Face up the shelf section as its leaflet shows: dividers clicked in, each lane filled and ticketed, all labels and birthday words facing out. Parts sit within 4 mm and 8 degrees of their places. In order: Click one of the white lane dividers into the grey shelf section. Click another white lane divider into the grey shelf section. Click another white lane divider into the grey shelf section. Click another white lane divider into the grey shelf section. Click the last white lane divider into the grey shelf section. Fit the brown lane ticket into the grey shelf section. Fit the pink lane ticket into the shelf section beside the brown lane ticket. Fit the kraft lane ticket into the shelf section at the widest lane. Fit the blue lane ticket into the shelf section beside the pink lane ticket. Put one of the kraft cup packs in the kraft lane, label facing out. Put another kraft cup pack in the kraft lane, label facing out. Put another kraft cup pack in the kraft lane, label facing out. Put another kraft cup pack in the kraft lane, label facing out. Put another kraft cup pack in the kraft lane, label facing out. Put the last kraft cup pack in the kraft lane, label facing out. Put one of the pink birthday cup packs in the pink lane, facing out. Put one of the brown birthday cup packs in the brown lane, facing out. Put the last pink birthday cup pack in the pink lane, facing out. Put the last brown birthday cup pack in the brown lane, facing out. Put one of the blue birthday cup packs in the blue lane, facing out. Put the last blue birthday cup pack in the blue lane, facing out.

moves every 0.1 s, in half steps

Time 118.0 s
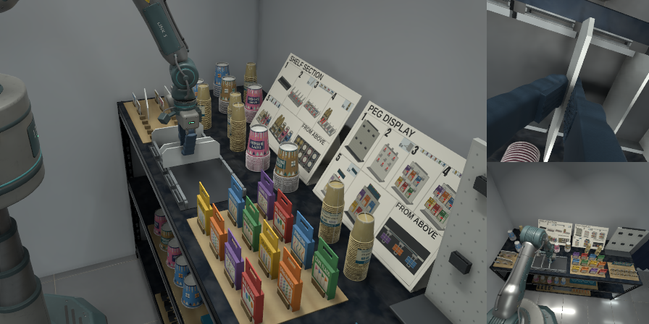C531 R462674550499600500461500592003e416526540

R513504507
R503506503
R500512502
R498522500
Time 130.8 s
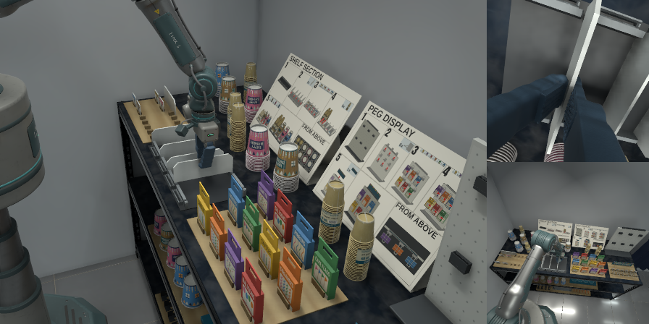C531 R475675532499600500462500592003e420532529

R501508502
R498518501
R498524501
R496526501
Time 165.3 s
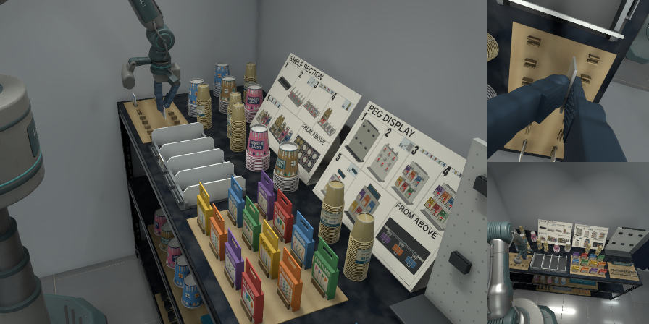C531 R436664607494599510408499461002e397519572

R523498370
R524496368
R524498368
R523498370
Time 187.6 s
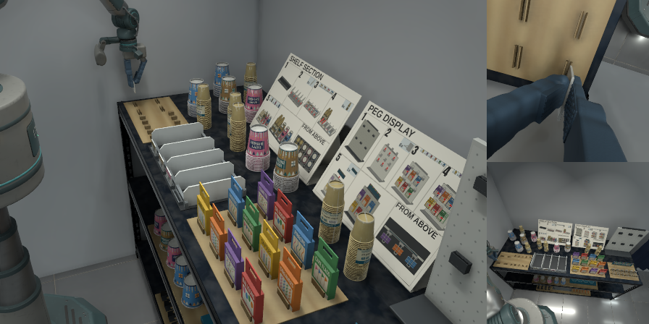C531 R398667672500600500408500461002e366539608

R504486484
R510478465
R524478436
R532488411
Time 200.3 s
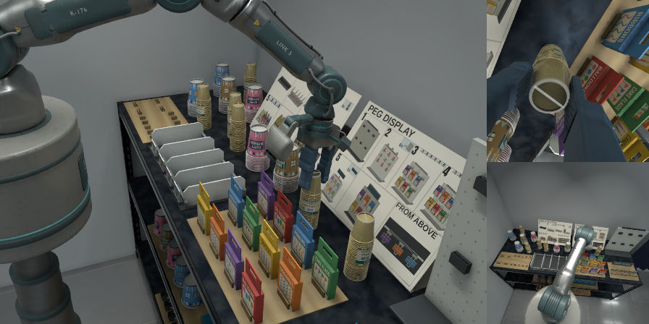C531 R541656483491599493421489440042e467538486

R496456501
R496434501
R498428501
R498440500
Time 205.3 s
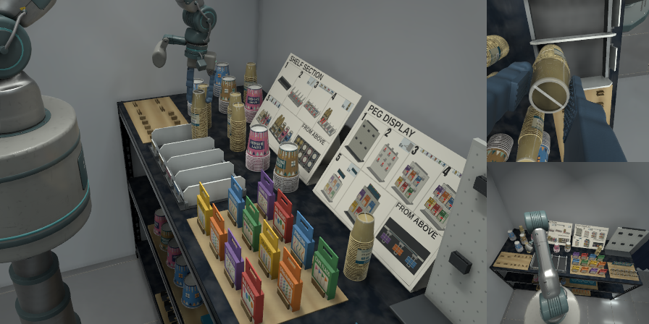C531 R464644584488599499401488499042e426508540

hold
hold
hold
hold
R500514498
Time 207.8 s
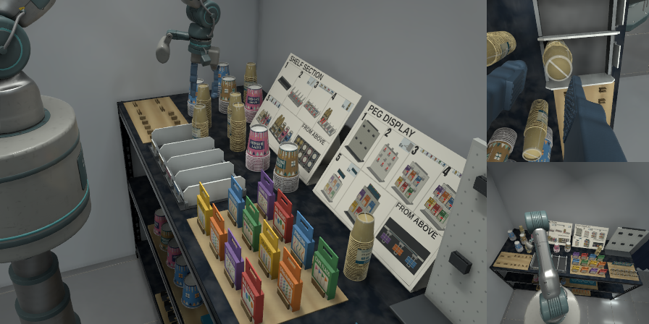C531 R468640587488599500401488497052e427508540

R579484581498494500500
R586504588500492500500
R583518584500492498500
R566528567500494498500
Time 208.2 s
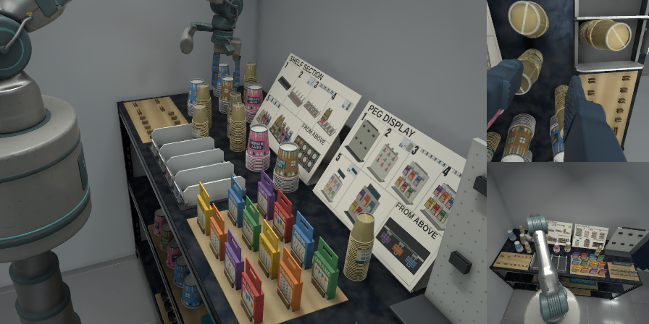C531 R484639605488599498401488492052e434525548

R545532546500496498500
R525528525
hold
hold
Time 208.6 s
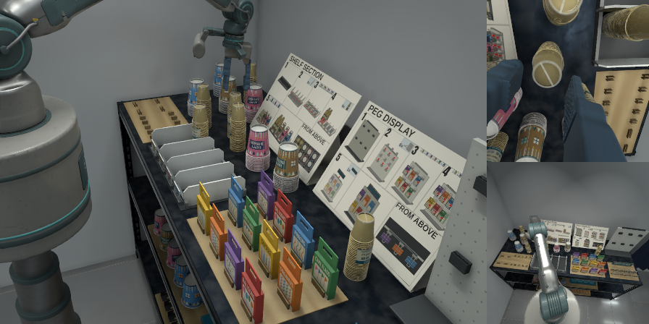C531 R491645611488599498401488490052e437539552

R499496498502500499500
hold
R501504496
R501512494
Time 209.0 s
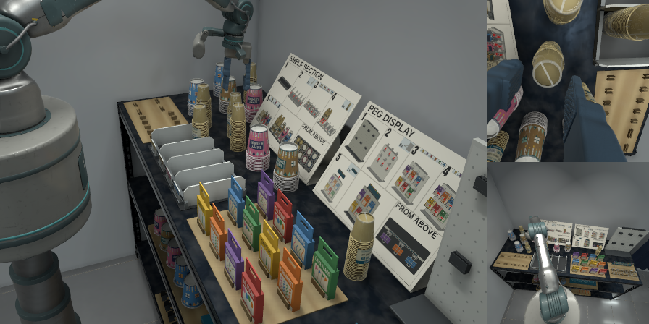C531 R491645612489599499401489490052e437538552

R501526494502500499500
R499540496
R499546496
R499540496
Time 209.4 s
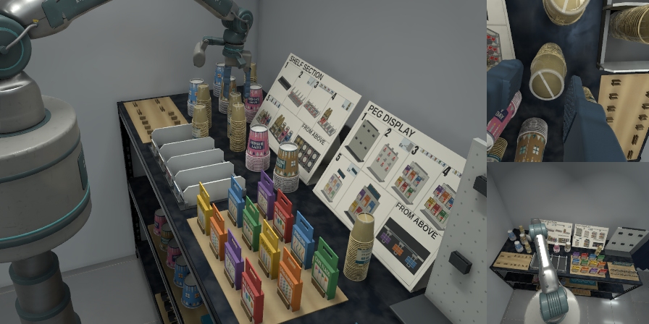C531 R491653611489599499401489490052e438542552

R500526498
R503512497
R503504497
hold
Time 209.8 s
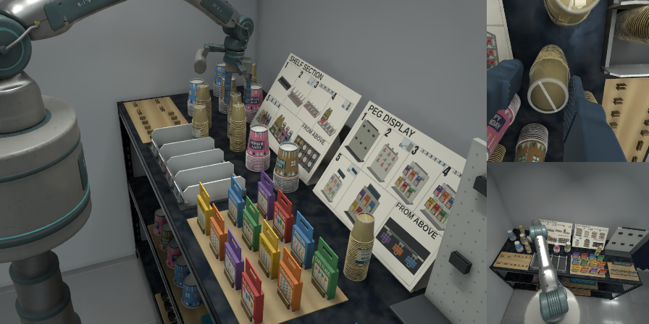C531 R492657611489599499401489490052e439546553

hold
R499496498500500500488
hold
hold
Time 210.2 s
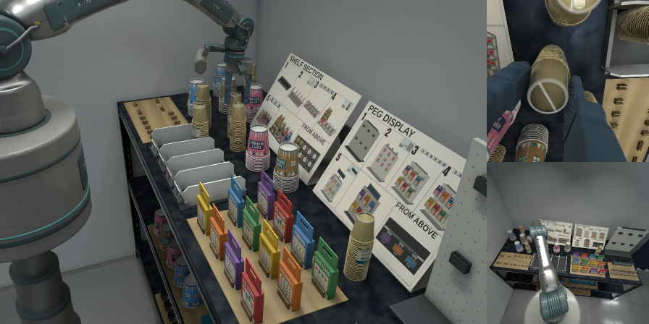C531 R492657611489599499401489490042e439546553

hold
R499494498
R499484498
R499468498
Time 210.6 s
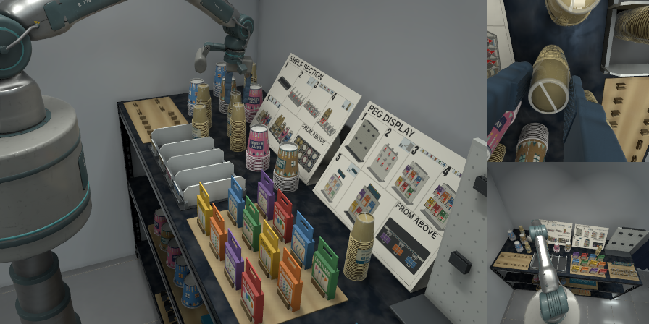C531 R492656611489599499401489490042e439546553

R497444497
R497426495
R499432496
R499452496
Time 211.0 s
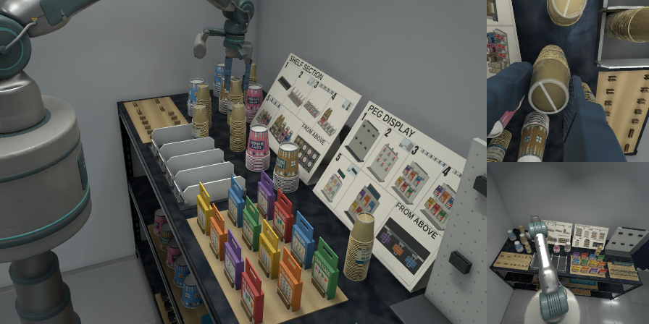C531 R492643611490599500401490490042e438537551

R499476498
hold
hold
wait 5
R497494495
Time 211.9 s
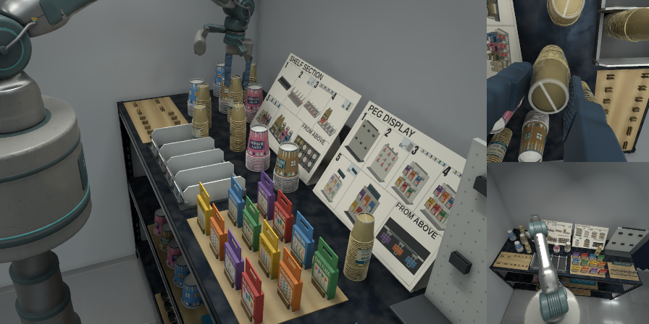C531 R492642611489599499401489490042e437536551

hold
hold
hold
R487484493500496500500
R473466485500492500500
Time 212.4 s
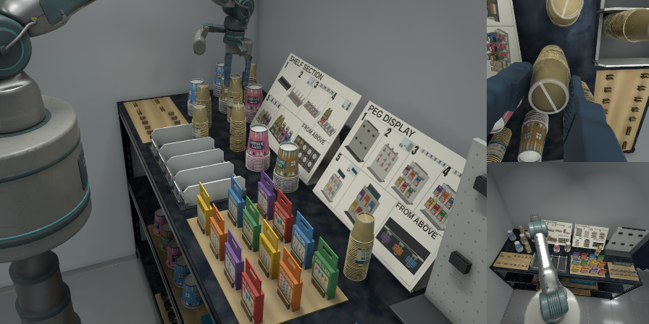C531 R491641611489599499401489489042e437535550

R445436470500486500500
R422414459500480500500
R403404450500476500500
R394414446500474502500
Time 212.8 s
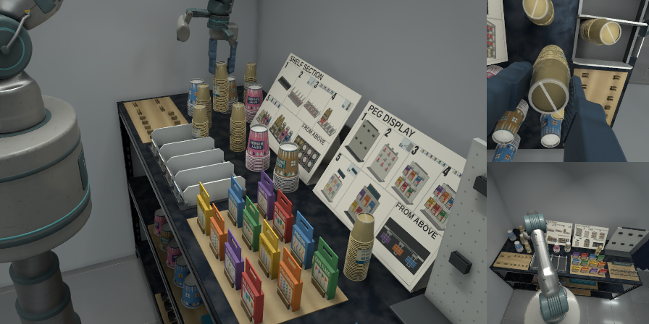C531 R477626604490599498403490477042e427513545

R397440449498474501500
R410468456498476501500
R436502468497484503500
R462524479499490504500
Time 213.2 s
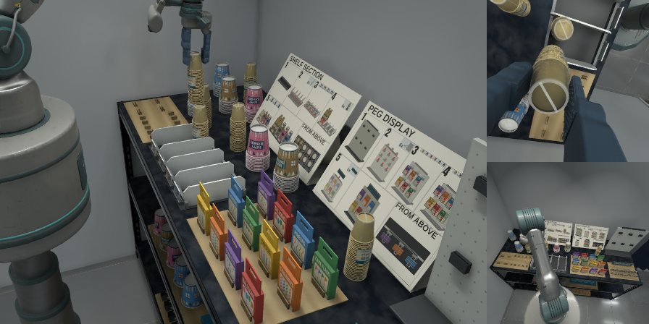C531 R459619596491599496408490462042e416499538

R484534488
R493528494
R497516495
hold
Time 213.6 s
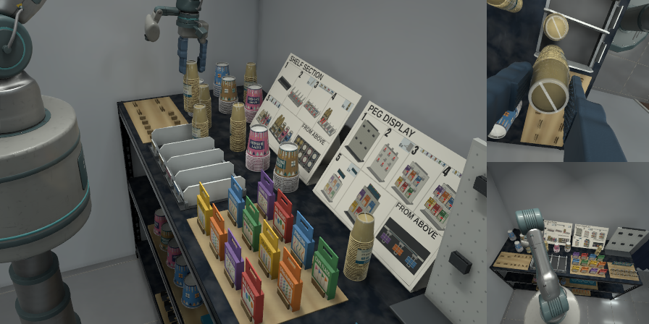C531 R457625595489599496409488460042e417501540

hold
R499496498
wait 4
R499498498
hold
hold
R499496498
R499500498500500498500
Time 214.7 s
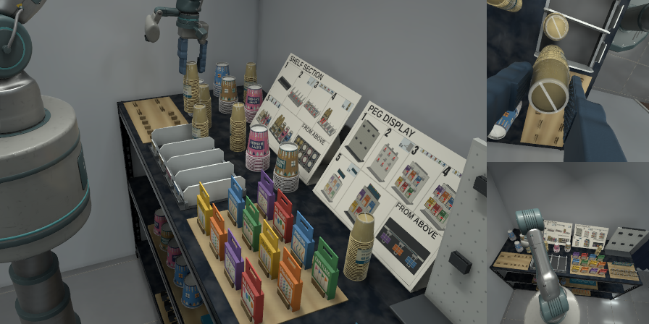C531 R457625595489599496409488460042e417501540

R500506498
R499520498500500498500
R499536498
R499552494500500498500
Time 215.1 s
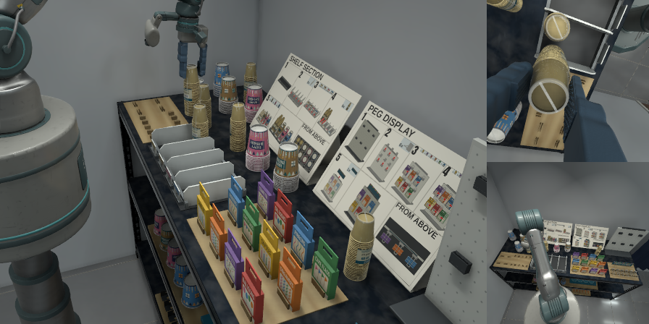C531 R457630595490599496409490460042e418503542

R502560490
R503558488
R502550492
R499534496
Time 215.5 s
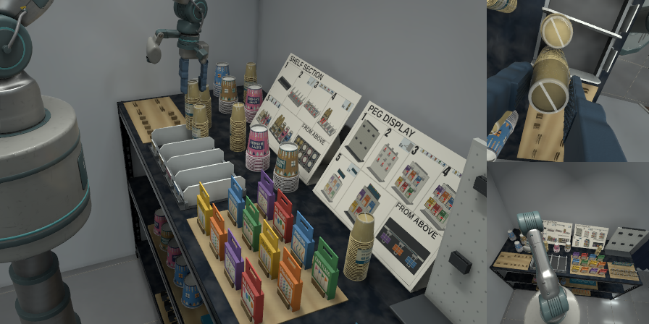C531 R458642593491599496409490460042e421509545

hold
R499500498
hold
hold
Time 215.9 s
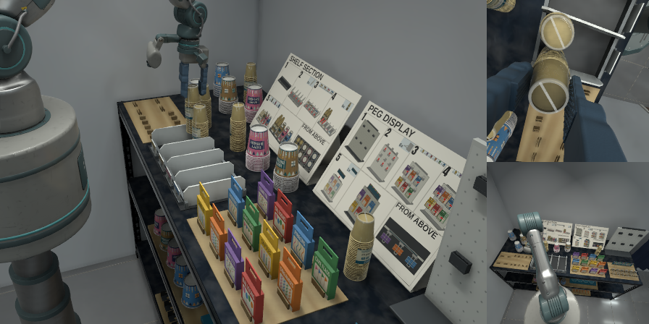C531 R458644593491600496409490460042e422510546

R499516498500502500500
R499534496
R497544495
R499538498
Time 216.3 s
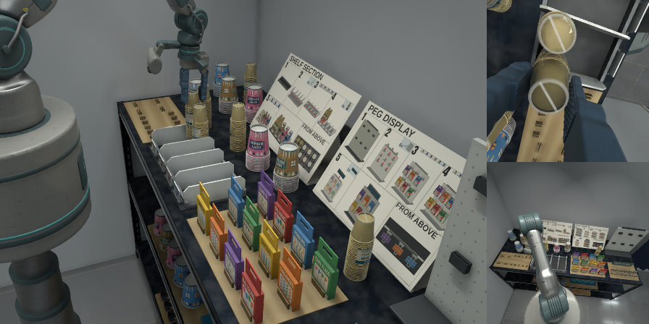C531 R458650593491599496408490461042e423514548

R503532503
R509524504
R510516502
R504510499
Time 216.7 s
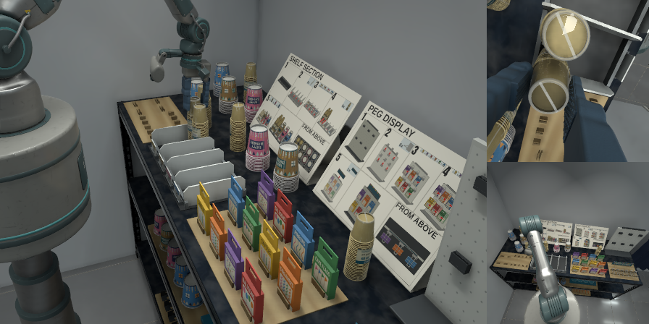C531 R460656594491599496409490461042e425518550

hold
hold
hold
R496500499500500502505
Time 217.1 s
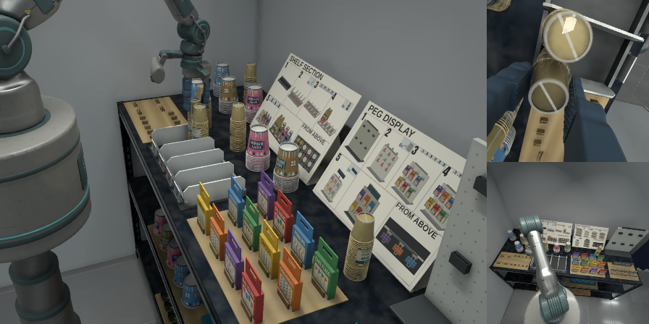C531 R460656594491600496408490461042e426519550

hold
R497500497
hold
R499488496
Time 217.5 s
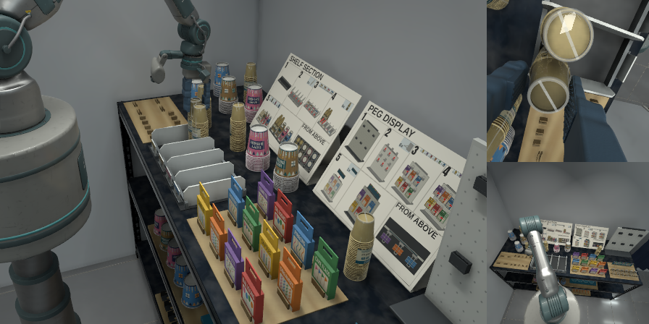C531 R460657594490599496409489461047e426519550

R499474496
R499452496
R499430498
R505426489
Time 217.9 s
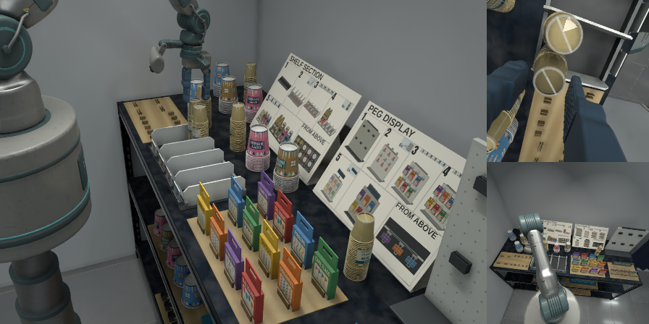C531 R460647594490599496409489461047e424514548

R515442473498496500500
R531468448498494500500
R549486425498492500500
R562496406496490499505
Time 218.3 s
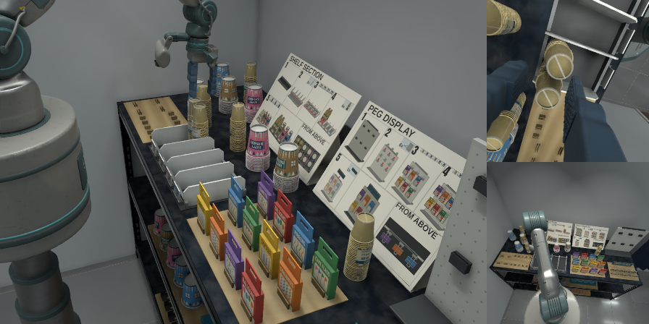C531 R467641583491599494410489457047e425508541

R568498395497488497500
R569498391497486497500
R569496391495486497500
R569496391495486497500
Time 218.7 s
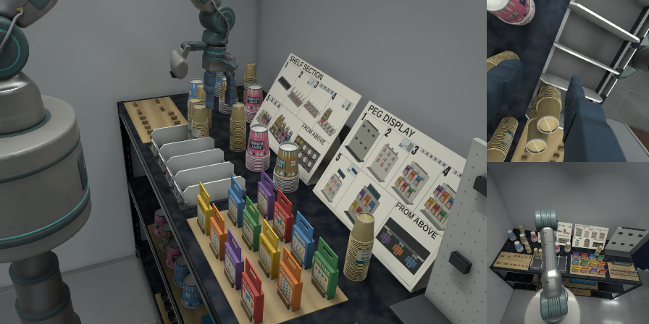C531 R481641561493599491415490449052e433506531

R571498392495486497500
R572498390495486497500
R571498392495488497500
R571496392495488497500
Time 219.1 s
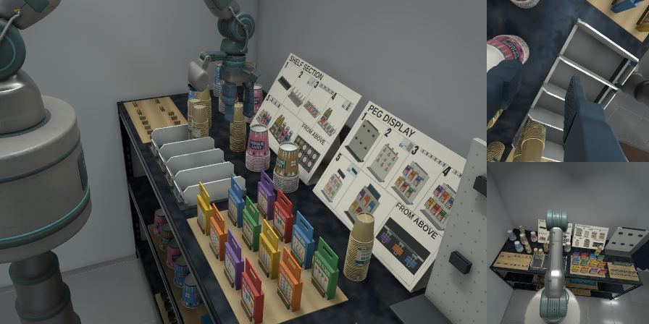C531 R496641539495599488420489441052e440506520

R571496392495486497500
R571498392497486497500
R571498392497488497500
R571498392495488495500
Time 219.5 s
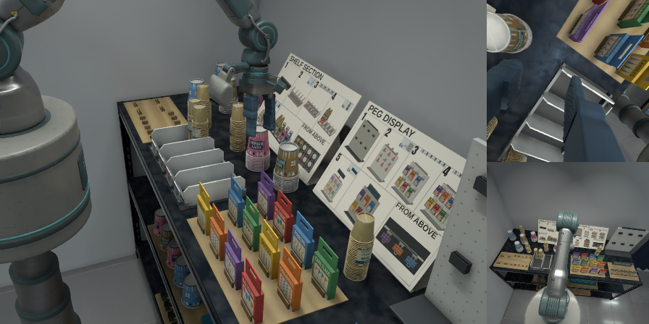C531 R511641517498599486425489434052e447508508

R571498394495486495500
R571498394495486495500
R573498394495488497500
R573496394495488495500
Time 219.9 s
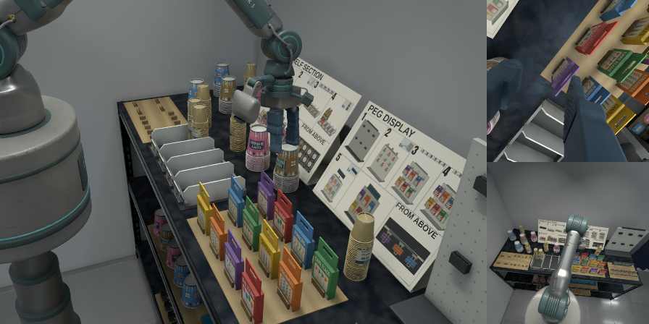C531 R525641495501599484432489428052e453512497

R571498394495486495500
R570496396497486495500
R570498396497486495500
R572496396495488495500
